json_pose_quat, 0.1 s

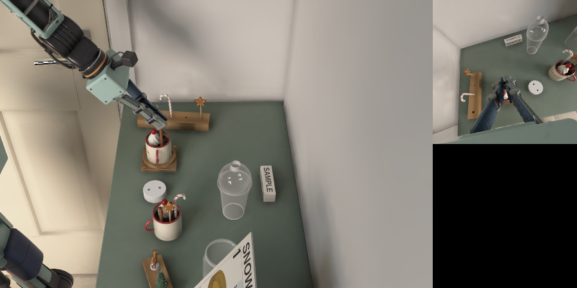R 419 267 1005, 62 6 -78, 11 -99 0, 7. Camera 632 -671 1842, -6 72 -69, 100 9 1
{"arm": {"position": [0.419, 0.267, 1.005], "rotation": [0.016, -0.942, -0.050, -0.333], "gripper": 0.007}}

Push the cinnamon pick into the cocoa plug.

{"arm": {"position": [0.419, 0.267, 1.002], "gripper": 0.000}}
